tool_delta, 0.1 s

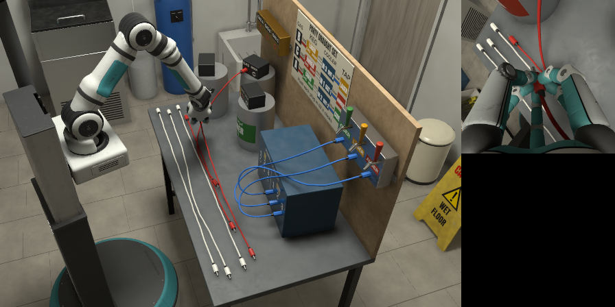R -136 1305 1657, -7 83 55, 8 55 -83, 14, tips 0 -15 142, 12 -4 142, 11 11 143, -11 11 143, -13 -4 142. Base. Camera 1452, 0 68 74, 100 0 0

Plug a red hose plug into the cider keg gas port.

R486448493492513506497t500520486i472509476m477476473r522476474l529509476 B500500500
